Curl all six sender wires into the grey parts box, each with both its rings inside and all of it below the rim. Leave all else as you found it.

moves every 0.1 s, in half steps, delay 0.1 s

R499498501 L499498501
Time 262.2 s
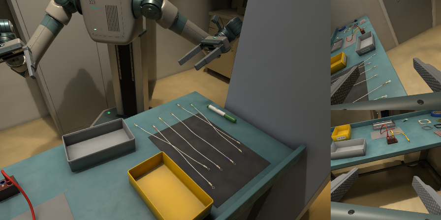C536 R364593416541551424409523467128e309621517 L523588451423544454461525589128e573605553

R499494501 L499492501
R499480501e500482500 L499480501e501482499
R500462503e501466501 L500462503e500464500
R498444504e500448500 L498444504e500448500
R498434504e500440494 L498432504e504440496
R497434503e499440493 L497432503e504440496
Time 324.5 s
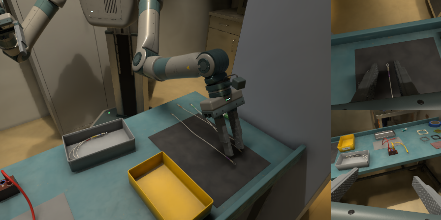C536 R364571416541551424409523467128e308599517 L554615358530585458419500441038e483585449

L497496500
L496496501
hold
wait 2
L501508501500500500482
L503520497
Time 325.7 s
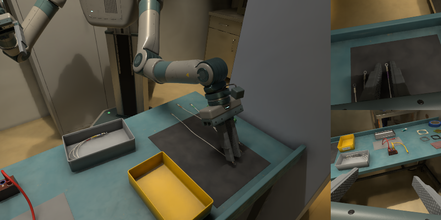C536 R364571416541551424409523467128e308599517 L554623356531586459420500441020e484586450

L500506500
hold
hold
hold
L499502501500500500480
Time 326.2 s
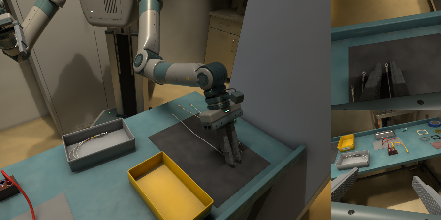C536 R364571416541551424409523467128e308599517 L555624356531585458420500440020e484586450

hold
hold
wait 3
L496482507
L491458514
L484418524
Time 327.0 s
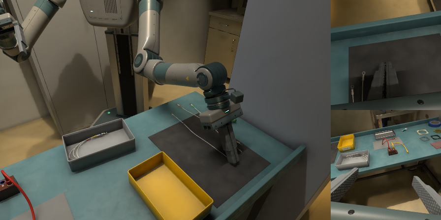C536 R364571416541551424409523467128e308599517 L554623356531586458420500441003e483586450

L478388532
L474370536e475468480
L472366538e478462477
L472364538e468446470
L474364539e458430462
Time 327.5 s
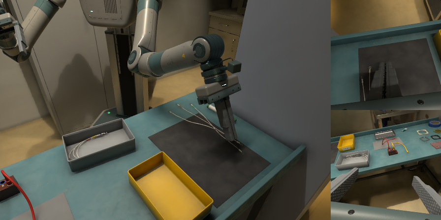C536 R364571416541551424409523467128e308598517 L550603362531585458420500441003e478582448

L474366536e449414458
L475370535e451410461
L481380526e467416465
L485390520e472416468
L491402511e475416471
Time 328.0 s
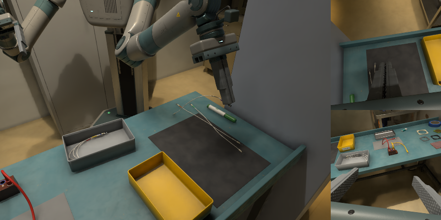C536 R364571416541551424409523467128e308598517 L545576369531585458420500441003e469567440

L493412504
L487422498500498500500
L482430493500496500500
L472438488500496500500e475446491
L461444482500496500500e461438494
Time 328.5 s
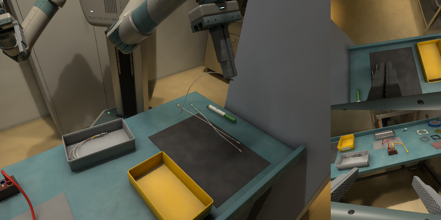C536 R364571416541551424409523467128e308598517 L542558369531585459420500440003e466552435

L451452478500494500500e455448499
L441458473499492499500e459458501
L433466467499490499500
L423474463499490499500
L412484457499490499500
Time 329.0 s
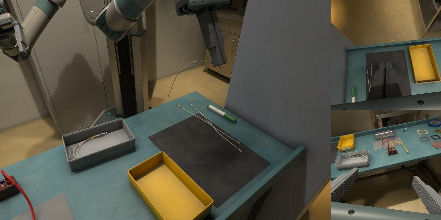C536 R364571416541551424409523467128e308598517 L532549364534585460423500436003e458542435

L402490453499490499500
L395496451499488499500
L389500448497488500500
L394502450497488500500e474486505
L402502453497488500500e486488503
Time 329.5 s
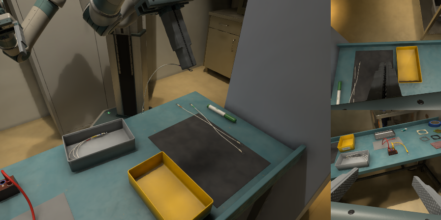C536 R364571416541551424409523467128e308598517 L509547352538585463429501429003e446537438

L417504460499490501500
L434504469499494501500
L455502479499496501500
L471500487
L486498494
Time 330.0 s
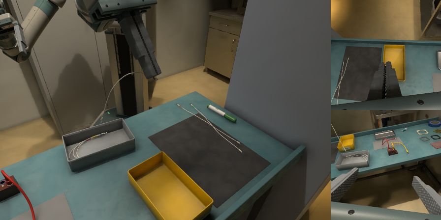C536 R364571416541551424409523467128e308598517 L494548345540585465434500425003e445535438

hold
hold
hold
hold
hold
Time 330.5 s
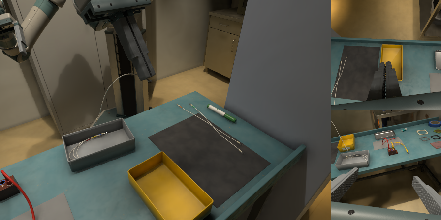C536 R364571416541551424409523467128e308598517 L492548344540585465434500425003e444534438

L503498503500498500500
hold
L506498503
hold
hold
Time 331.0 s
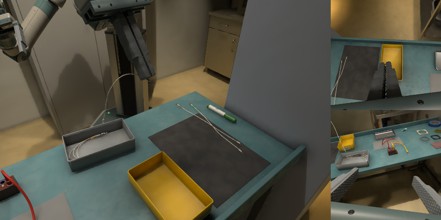C536 R364571416541551424409523467128e308598517 L493548344541585465435500424003e444534438

hold
hold
hold
hold
hold
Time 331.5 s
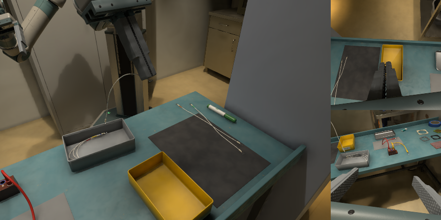C536 R364571416541551424409523467128e308598517 L493548344541585465435500424003e445534438

hold
hold
hold
L504518504
L507540510
L514572520500498500500
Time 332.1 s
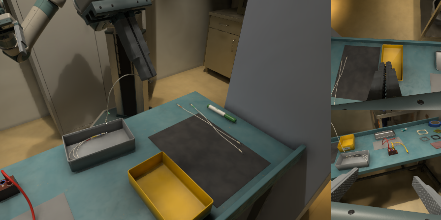C536 R364571416541551424409523467128e308598517 L493549344540585465435500424003e445534438

L518590533500496500500
L516598548500490500500
L509594561500482500500
L494584564499474501500
L478574558496470501500e468564536
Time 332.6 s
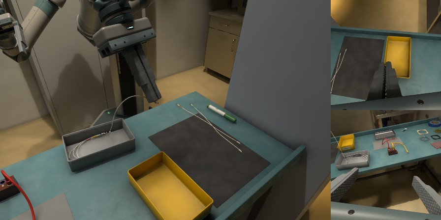C536 R364571416541551424409523467128e308598517 L495568352542584467440499420003e440549443

L464562546494468503500e481560532
L453552534494466503500e488548525
L447546526494466503500e487532521
L444542523493466504500e481518518
L446542522493466504500e486518517
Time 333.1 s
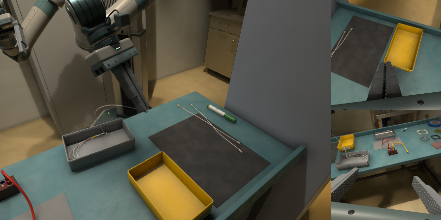C536 R364571416541551424409523467128e308598517 L486581361548584475463494407003e433562451

L447538520490466504500e494522514
L453542520491466503500e495520513
L461542520491466503500e495518513
L468542522490466501500e498518510
L474542522489464500500e505524509
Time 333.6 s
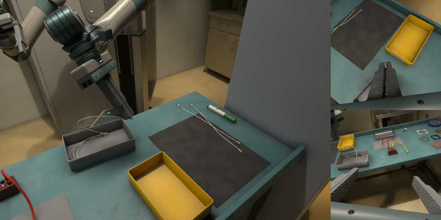C536 R364571416541551424409523467128e308598517 L476589364552584482484488402003e431566454

L478544524489464500500e505522509
L481544524487464501500e506520506
L483546525487464501500e504518507
L483544525487462501500e511518503
L484546524489462500500e511516503
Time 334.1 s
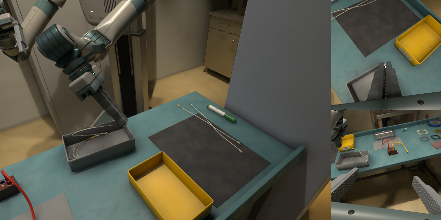C536 R364571416541551424409523467128e308598517 L471599369556582489513478403003e431572457

L485550522489464500500
L488554520487466501500
L491560517487466501500
L497564514487470501500
L501564510487472501500
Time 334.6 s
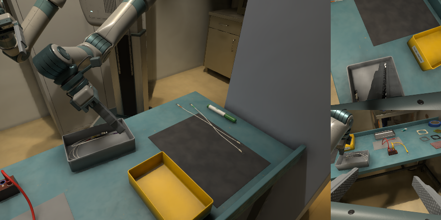C536 R364571416541551424409523467128e308599517 L468610373558581496535471411003e432574458

L504554507490480501500
L501538504493486501500
hold
L501508501497496500515
L503500503
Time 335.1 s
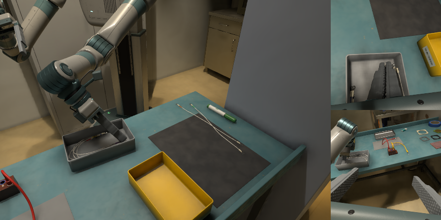C536 R364571416541551424409523467128e308599517 L468619374558581499545466418003e433576459

hold
hold
hold
hold
hold
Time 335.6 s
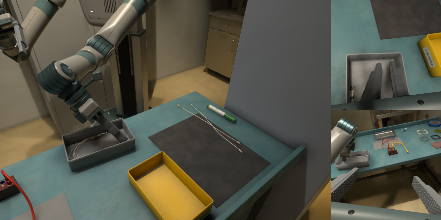C536 R364571416541551424409523467128e308599517 L468619374558581499546465418018e433576459

hold
hold
hold
hold
hold
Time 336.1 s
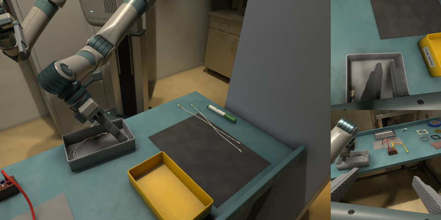C536 R364571416541551424409523467128e308599517 L468619374558581499546465418018e433576459

hold
hold
hold
L497478503504500502500
L491456503508502506500
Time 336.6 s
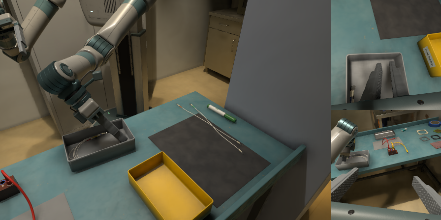C536 R364571416541551424409523467128e308599517 L468619374558581499546466418018e433576459

L487424504514502509500
L490408504517504509500
L508412506517510509500e512454466
L532432508515516505503
L555458508511522503500
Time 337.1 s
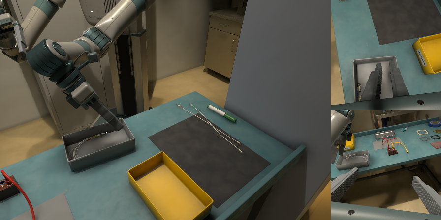C536 R364571416541551424409523467128e308598517 L468603374554584505543477413021e433567454

L568478507508526500500
L576490507508528500500
L581498506507530499503
L582498505506532497500
L583500506504532499500
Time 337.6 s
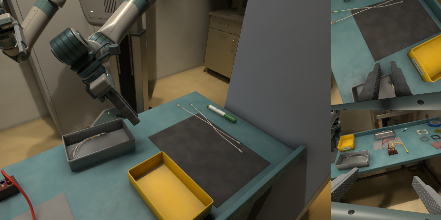C536 R364571416541551424409523467128e308598517 L481600375554584500527483405024e436572455

L583500506504532499500e538542508
L586500506506532497503
L586500506506534497500
L586500506506534497500
L586502506506534500500
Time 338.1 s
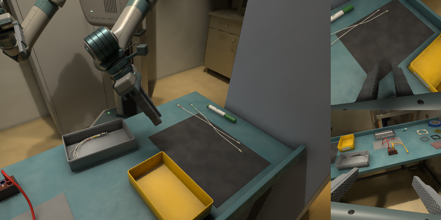C536 R364571416541551424409523467128e308598517 L498601376554584490503486401027e443581457

L586500506504536499503
L588500507504536499500e557534501
L588500507506536497500e562534501
L590500508506536497500
L592502506507538499504
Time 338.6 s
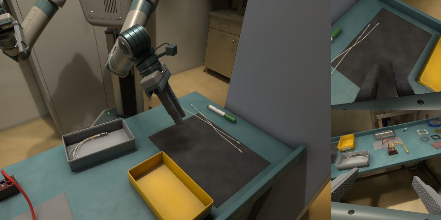C536 R364571416541551424409523467128e308598517 L518601377550584479474491404030e456589458

L593502508507538499500
L593500508507538499500
L595500509506538497500e557508493
L596500508504540499504e547496485
L599502508504540499500e544490483
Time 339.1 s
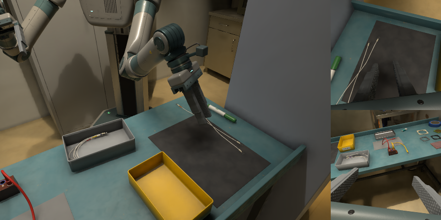C536 R364571416541551424409523467128e308598517 L536602378544585471451496413038e467593457

L602502508506540500500e544482477
L602510508507538499500e544476474
L597520506506536497500e549480478
L583540500504528499500
L567556497501518499500
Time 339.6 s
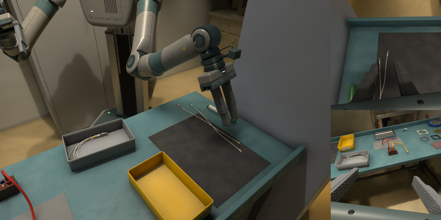C536 R364571416541551424409523467128e308598517 L556604379535586463429499430038e476589453

L545560495
L528548495
L513528496
hold
hold
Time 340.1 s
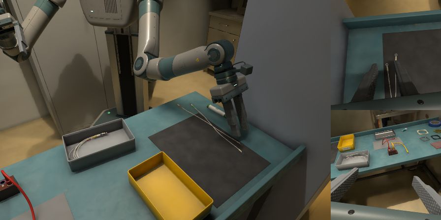C536 R364571416541551424409523467128e308598517 L565615378533586462425500434038e483591454

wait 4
L497496503
hold
hold
L499498501
hold
hold
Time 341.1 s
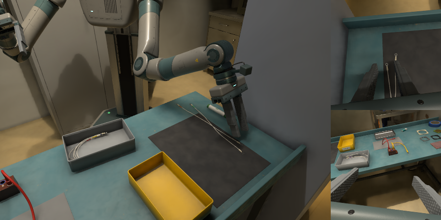C536 R364571416541551424409523467128e308598517 L564615378534586462425500434038e483592454

L501508499500500500478
L503520497
L504536496
L506546494
L506542494
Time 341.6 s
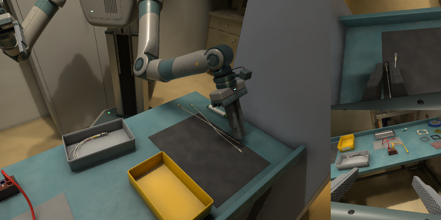C536 R364571416541551424409523467128e308598517 L565619377534586462425500434016e483592455

L504534496500498500500
L503518497
hold
L500504500500500500484
hold
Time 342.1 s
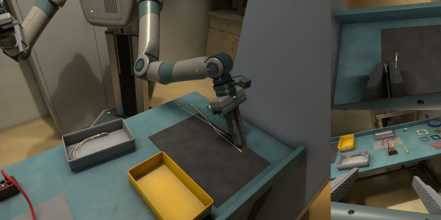C536 R364571416541551424409523467128e308598517 L565624376534586462426500433016e484594456

hold
hold
hold
hold
L496482507
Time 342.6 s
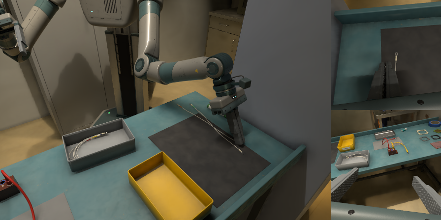C536 R364571416541551424409523467128e308598517 L565624376534586462426500433003e484594456

L490456513
L483416522e488482484
L474386531e482468476
L470368535e464446460
L468362536e446422447
